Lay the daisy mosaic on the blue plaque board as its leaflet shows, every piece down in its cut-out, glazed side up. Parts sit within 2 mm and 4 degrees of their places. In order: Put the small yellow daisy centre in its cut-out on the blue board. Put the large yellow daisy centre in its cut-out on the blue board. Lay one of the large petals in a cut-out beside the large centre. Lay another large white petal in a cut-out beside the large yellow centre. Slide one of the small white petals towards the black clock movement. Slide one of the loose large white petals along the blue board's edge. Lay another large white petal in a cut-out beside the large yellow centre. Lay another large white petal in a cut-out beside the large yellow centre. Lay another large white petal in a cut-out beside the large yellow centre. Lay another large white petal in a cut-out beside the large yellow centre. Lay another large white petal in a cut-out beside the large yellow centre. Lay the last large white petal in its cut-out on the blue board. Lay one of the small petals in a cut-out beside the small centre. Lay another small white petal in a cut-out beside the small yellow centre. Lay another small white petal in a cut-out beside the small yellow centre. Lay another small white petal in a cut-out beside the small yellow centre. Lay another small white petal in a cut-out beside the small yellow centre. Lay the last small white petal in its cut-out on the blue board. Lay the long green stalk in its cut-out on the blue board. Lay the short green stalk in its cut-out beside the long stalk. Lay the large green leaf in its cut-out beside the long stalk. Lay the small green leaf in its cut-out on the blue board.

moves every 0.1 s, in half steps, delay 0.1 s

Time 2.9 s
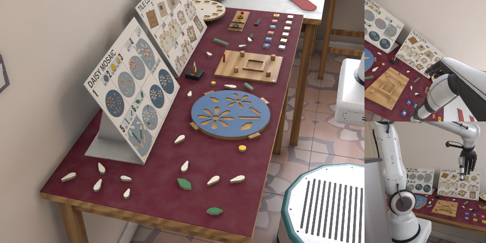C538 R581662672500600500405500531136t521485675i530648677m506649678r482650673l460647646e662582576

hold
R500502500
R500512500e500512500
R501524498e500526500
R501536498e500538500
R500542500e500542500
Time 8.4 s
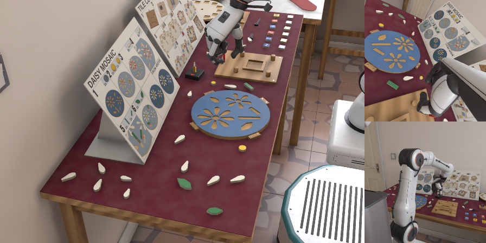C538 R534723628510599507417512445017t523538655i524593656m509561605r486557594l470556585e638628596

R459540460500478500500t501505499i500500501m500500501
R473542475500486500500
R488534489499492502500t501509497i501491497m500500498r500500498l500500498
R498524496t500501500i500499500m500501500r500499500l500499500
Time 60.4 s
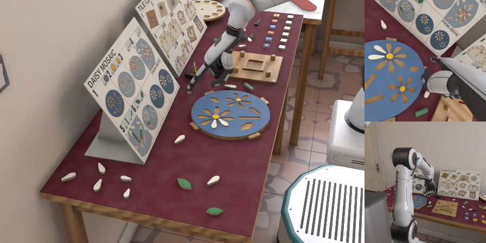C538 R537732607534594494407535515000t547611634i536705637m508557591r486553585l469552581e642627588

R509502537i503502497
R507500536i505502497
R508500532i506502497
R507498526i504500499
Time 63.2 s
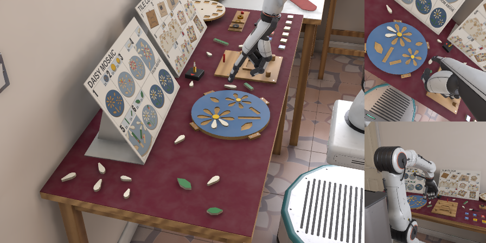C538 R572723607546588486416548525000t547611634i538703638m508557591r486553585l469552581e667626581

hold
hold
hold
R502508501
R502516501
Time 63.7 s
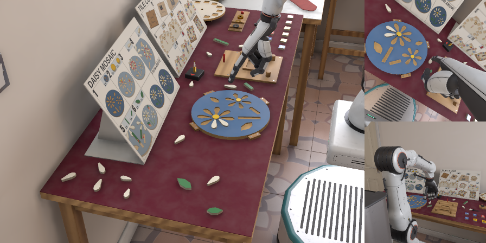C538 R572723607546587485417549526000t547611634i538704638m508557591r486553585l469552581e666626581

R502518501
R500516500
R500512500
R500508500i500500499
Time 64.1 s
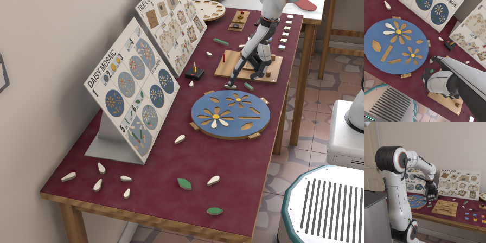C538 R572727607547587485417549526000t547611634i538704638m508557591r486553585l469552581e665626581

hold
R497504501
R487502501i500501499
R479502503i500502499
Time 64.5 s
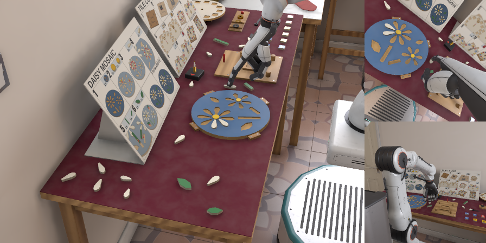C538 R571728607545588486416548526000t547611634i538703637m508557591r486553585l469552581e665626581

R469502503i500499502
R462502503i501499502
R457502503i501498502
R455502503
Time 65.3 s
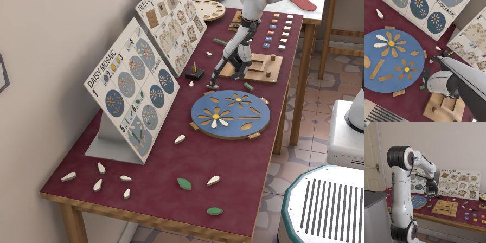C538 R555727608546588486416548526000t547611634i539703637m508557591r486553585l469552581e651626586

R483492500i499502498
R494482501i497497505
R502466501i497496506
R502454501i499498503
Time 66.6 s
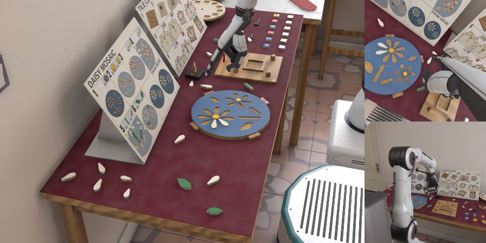C538 R551718608547587485417549526000t547611635i538703638m508557591r486553585l469552581e648626587

Rt492437543i489470527m501502507r500501502l500500501
Rt482401540i486459530m501502510l501501502
Rt481406521i490461523m501501508r500503506l502502501
Rt482432500i495473513m500502507r500502505l501502501
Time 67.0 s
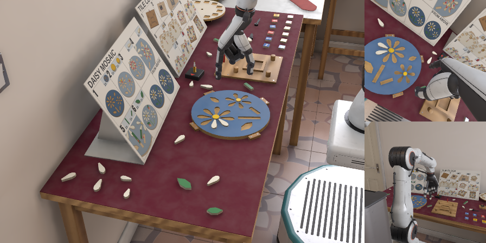C538 R551718608547587485417549526058t535535680i525668667m509559599r486554587l469553582e648626587

Rt490466494m500503505l501501501
Rm500503504r500501502l500501501
Rr500501502l500501502
R500498493t499507501i499494502r499501502l500501501
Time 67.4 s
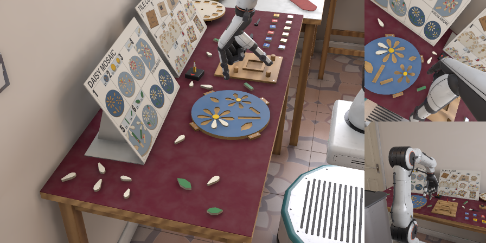C538 R551718608547587485417549526098t522486676i522649676m509562605r486556592l470555584e648626587

R496500481501502503500t499514501i499489502
R491500460502506504500t500515501i500489502
R485502439503512507500t500511500i500489500
R479504421502516508500t500511500i500490500
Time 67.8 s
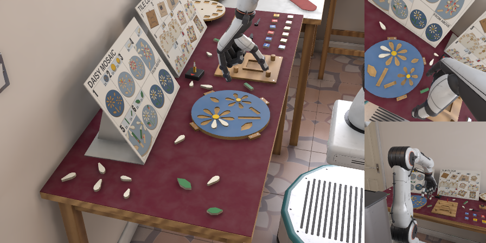C538 R550718602545588485417547529078t521500677i521637679m509562605r486557593l469555585e649626586

R476504407503518509500t500512500i500490500
R473504400503518509500t500512500i500489500
R473504397503518509500t500511500i500490500
R472506399503518509500t500509498i500490500
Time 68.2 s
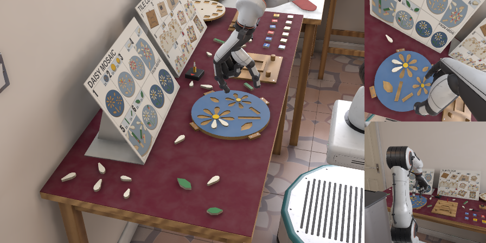C538 R544720581537591482419541541058t521514677i521623678m509562605r486557593l469555585e651626584

R474506398503518509500t500509493i500489495
R473506397503518509500t500509486i500489490
R473504397503518509500t501508485i501489482
R473504400503518509500t500503492i502489483
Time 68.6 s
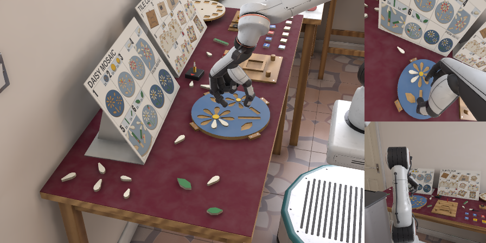C538 R537721559528594482423534554037t522527667i521608671m509562605r486557593l469555585e647626582

R474506398504518508500t501506491i502490489
R473506397504518508500t502510494i502491496
R473506397504518508500t502514493i500501501
R473506397504518508500t502517494i500496499m500500497r500501497l501501497
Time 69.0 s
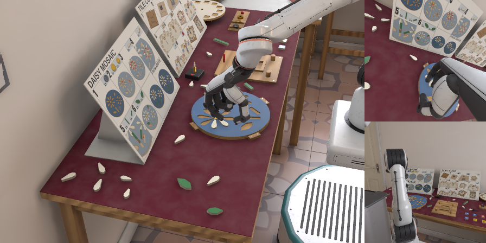C538 R531723537520597483429526566022t523536656i524595657m509562605r486557593l469555585e637628575

R473506400504518508500t500496499i500497499m500500501r500500501l501500500
R473506400506518506500t500497501m500500501r500500501
R473508400506518506500t500499501i501494498m500499500r500500501l500499500
R474518403506516506500t501513496i502487494m500500495r500500496l500500497
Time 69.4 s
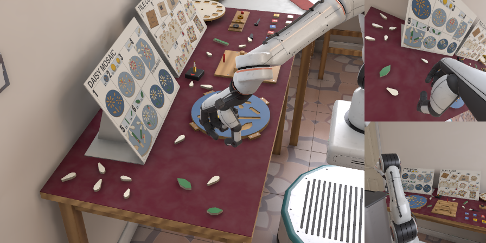C538 R524724515512598486438519576017t524539654i524593656m509562605r486557594l470555584e626634562

R475530411506514506500t500501500i500499500m500501500r500501500l500500501
R482542430504512505500i499505502m500501502r500500502
R489548456501508503500t500493503r500500503l501500502
R495544479
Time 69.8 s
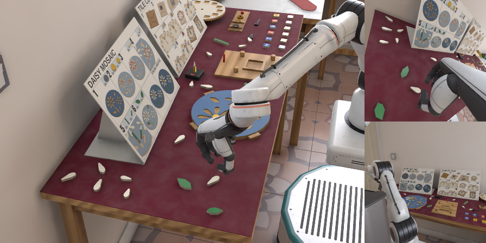C538 R520732497507599490446512583013t524542654i525591656m509562605r486557594l470555585e615646547

R499532494
R502516501t500499500
R501504503500500500500
hold
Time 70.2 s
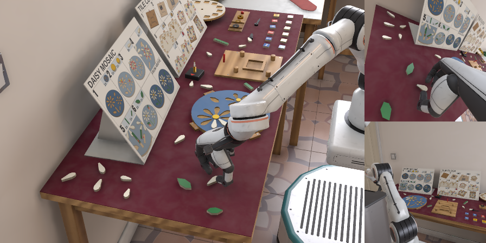C538 R519738495507599489447513584016t525540655i524593656m509562605r486557594l470555585e612649544

hold
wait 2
R502506501t500505500i501495500
R502512501
R502512501
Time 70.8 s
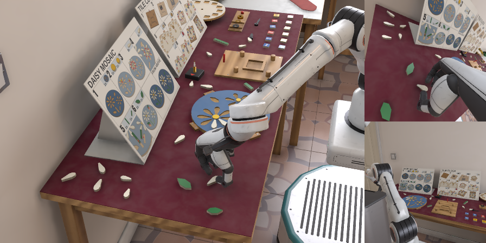C538 R519739495507599490447513584013t525542654i525591656m509562605r486557594l470555585e612649544

R502506501t500502500i500495500
R502502501
R502500501t500501500i500495500
Rt500503500i501495500
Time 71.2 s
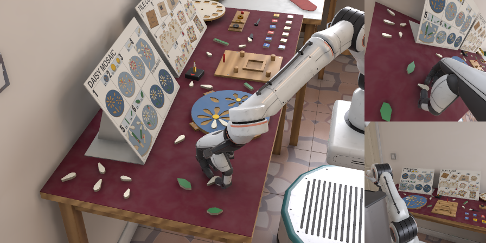C538 R519741495507599490447513584007t525546654i525586657m509562605r486557594l470555585e612650544

Rt500503500i501495500
Rt500504500i501495500
Rt500504500i500495500
Rt500500499i500499499
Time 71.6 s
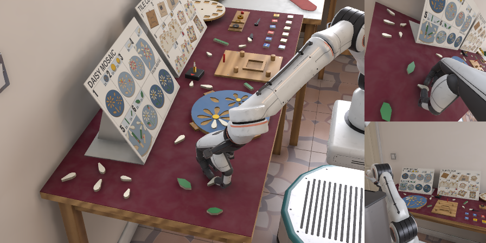C538 R519741495507599490447513584002t525548655i526581657m509562605r486557594l470555585e612650544

R502498501t500501498i500498498m500500498r500501497l500500498
R502488501m500500495r500500496l500500496
R502472504t500504499i500497499r500500496
R505454518499506502500m500500495r500500496l501501497
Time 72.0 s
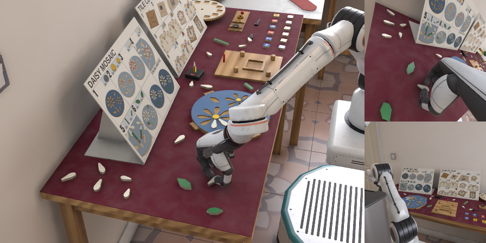C538 R519739495507599490447513584003t524547654i526581656m509562602r486557591l470555582e612649544

R509446533500512500500r500501497l501501497
R516452559502520501500m500500497r500501497
R522468582504526501500
R525484596504530501500
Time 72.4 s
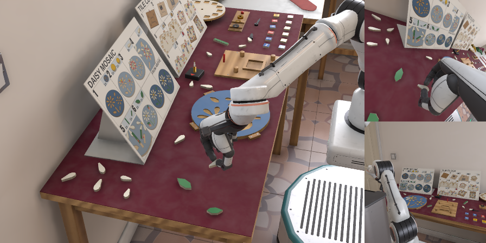C538 R521729507504599490459511590002t524548655i526581657m509562597r486558587l470557578e616643550

R525494599504534501500
R525500599506534499500
R525500599506534499500
R525500599506534499500
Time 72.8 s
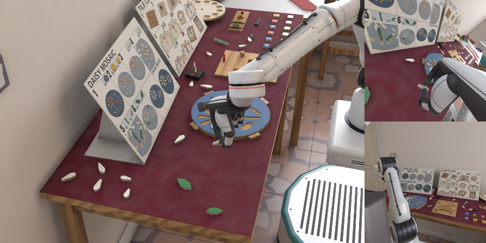C538 R526728525502600491479509597002t524548655i526581657m509562597r486558587l470557578e619639557

R525498599506532499500
R525500599507534497500
R523502598507534497500
R522506592507530497500
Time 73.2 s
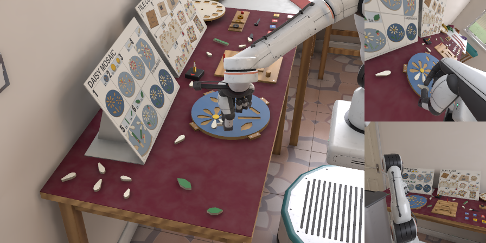C538 R530728547500600493504507600002t524548655i526581657m509562597r486558587l470557578e622635564

R520510581507528497500
R516518562506522499500
R511528544504514498500
R508526524503508499500
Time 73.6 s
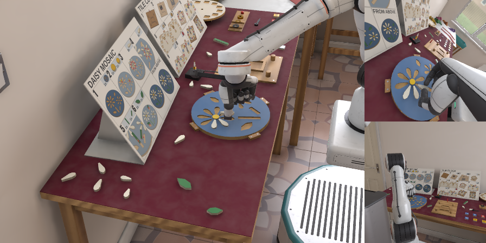C538 R534732562499600496522504597002t524548655i526581657m509562597r486558587l470557578e623634569

R504520512
R503508502
R502502501
hold
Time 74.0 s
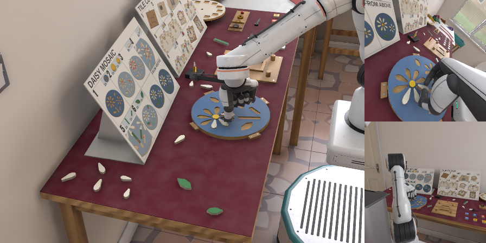C538 R534735564499600497524503597002t524548655i526581657m509562597r486558587l470557578e622634569

hold
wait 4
R504504501502502508500
R504510501502502516500
R504508501501500513500
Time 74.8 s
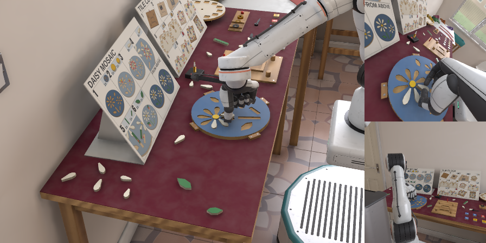C538 R534736564496600498525503597002t524548655i526581657m509562597r486558587l470557578e622634569

R502504501
R502502501
R502502501
R502500501499500497500
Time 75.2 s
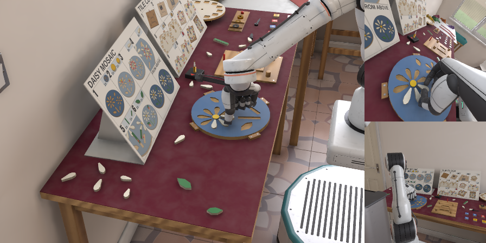C538 R534738564492600498525504597002t524548655i526581657m509562597r486558587l470557578e624633570

R501500498499500494500
R500502500499500494500
R502504501499500494500
R502502501499500494500
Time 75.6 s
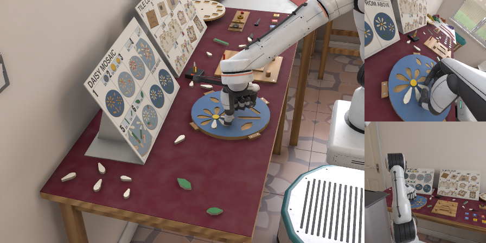C538 R534738564495600497525504597002t524548655i526581657m509562597r486558587l470557578e623634569

hold
R502500501
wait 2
Rt500501499i500498499
R502500501500498500500t499500500i500499500
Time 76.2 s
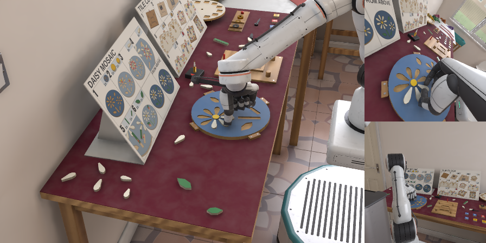C538 R534738564497600497525504597002t524548655i526581657m509562597r486558587l470557578e621635569

R502498501t500499500i500501500
R502496501500502500500t500498500i500502500
R502488501t500497500i499503500
R501478503t500496500i499504500
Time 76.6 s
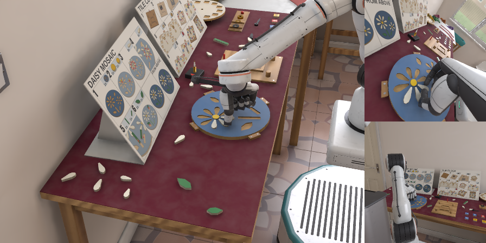C538 R534738564497600497525503597005t524546655i526583657m509562597r486558587l470557578e622634569

R502470504t500492500i499510500m500500503r500500503l500500502
R504470508t500494500l500499503
R506470531t500497500m500501505r500500505l500499505
R510472557501502498500m500500506
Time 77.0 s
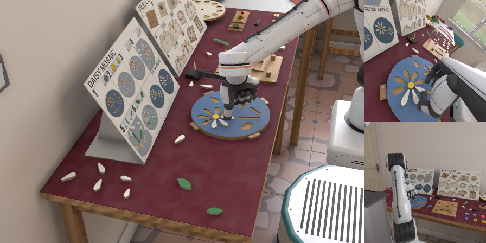C538 R534732565497600497525503597016t524540655i525592657m509562600r486557589l470556581e623634570

R514474579501504498500r500500503
R518478592501504498500r500500502l500500502
R519480597501504498500
R518482599504504498500
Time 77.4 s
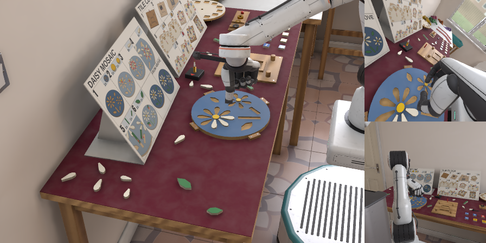C538 R537727583498600497527503596016t524540655i525593657m509562605r486557593l469555584e629631576

R517486593504504498500
R515490585504504498500
R514490569
R512494554504502498500
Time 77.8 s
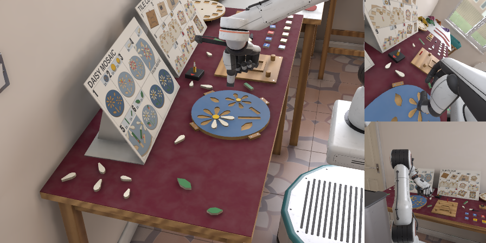C538 R540725602499600498530502595016t524540655i525593657m509562605r486557594l469555585e633629581

R507502536
R503506517503502499500
R503504507
hold
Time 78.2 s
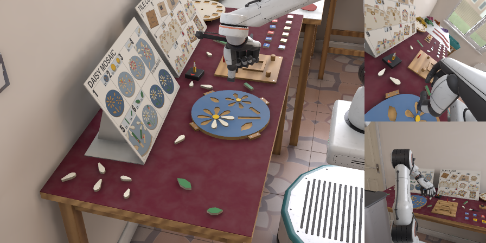C538 R541725608500600499531501595016t524540655i525593657m509562605r486557594l469555585e634629582

hold
hold
B500502500
B501508500
B501518500
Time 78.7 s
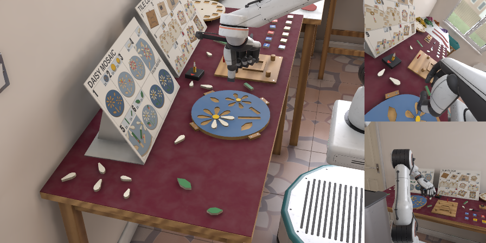C538 R541725608500600499531500595016t524540655i525593657m509562605r486557594l469555585e634629582

R499500497 B502528500
B502537500
B503544500
B503550500
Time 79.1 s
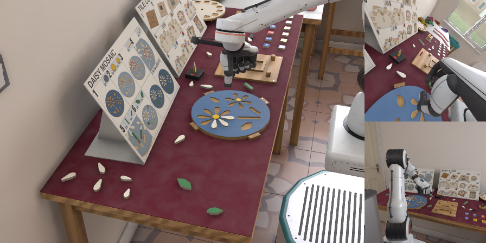C538 R536725596500600499531501595016t524540655i525593657m509562605r486557594l469555585e628629567

B503557500
B504562500
B504566500
B504569500
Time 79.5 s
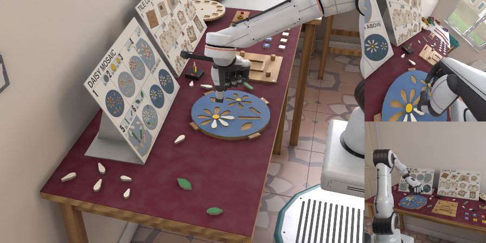C538 R528725576500600499531501595016t524540655i525593657m509562605r486557594l469555585e621629550

B504570500
B504569500
B504567500
B504565500
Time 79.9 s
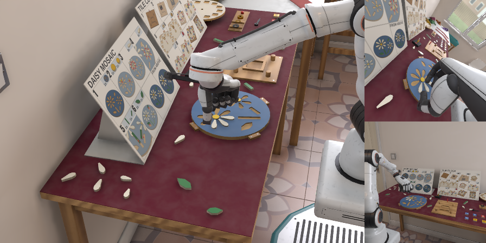C538 R517725548500600500531500595016t524540655i525593657m509562605r486557594l469555585e610629522

B504561500
B504555500
B503548500
B502541500
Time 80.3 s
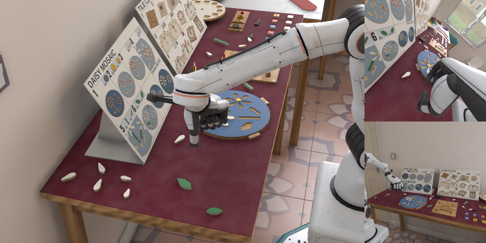C538 R507725523500600500531500595016t524540655i525593657m509562605r486557594l469555585e600629497

B502533500
B502524500
B501514500
hold
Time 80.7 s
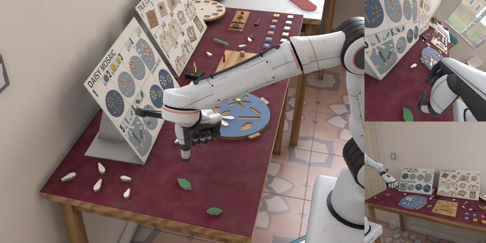C538 R502725509501600500531500595016t524540655i525593657m509562605r486557594l469555585e594629483

hold
hold
hold
R502498501
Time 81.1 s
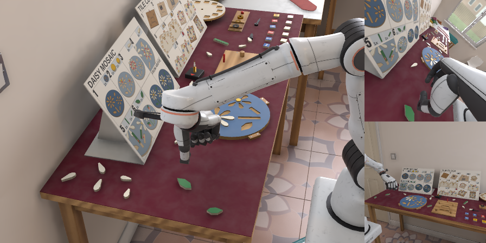C538 R501725508500600500531500595016t524540655i525593657m509562605r486557594l469555585e594629482

R503492509
R506488523
R511490548499502502500
R514496572497504501500
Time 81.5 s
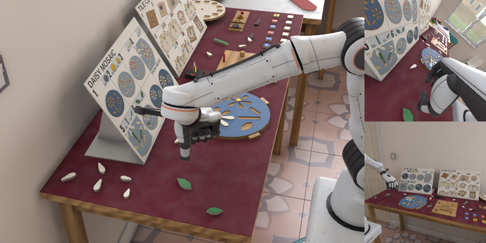C538 R502724512500600499531500595016t524540655i525593657m509562605r486557594l469555585e594628483

R517498593497504501500
R519500604496504502500
R521502608498504503500
R523502609499504502500
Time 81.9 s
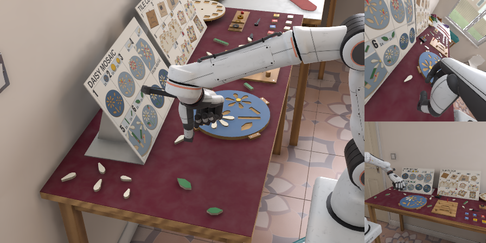C538 R505724532499600496534504594016t524540655i525593657m509562605r486557594l469555585e597628486

R521502608499504502500
R520502610499506502500
R520502607
R520500607501504503500
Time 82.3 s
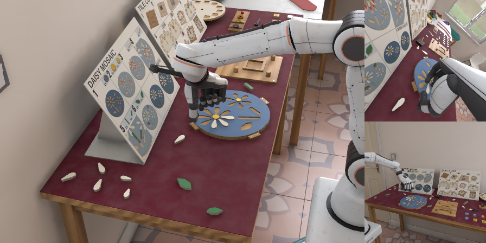C538 R509725555498600493537507593016t524540655i525593657m509562605r486557594l469555585e596629492

R520502607501504503500
R521502608499504502500
R520502607499504502500
R520502607501506503500
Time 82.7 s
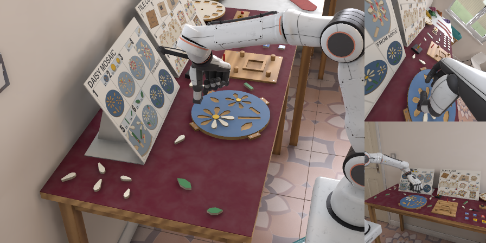C538 R513725578497599490539510591016t524540655i525593657m509562605r486557594l469555585e592631499

R521504608501506503500
R521508605501504503500
R518518599501504503500
R514528587
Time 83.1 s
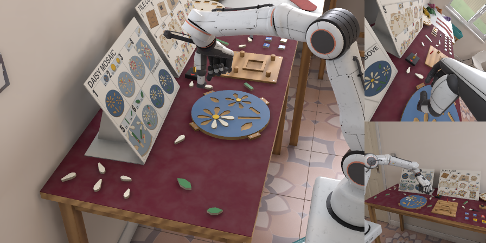C538 R517728604495599488543513589016t524540655i525593657m509562605r486557594l469555585e586636513

R511540563502502501500
R508542539502502501500
R503536517
R501524503
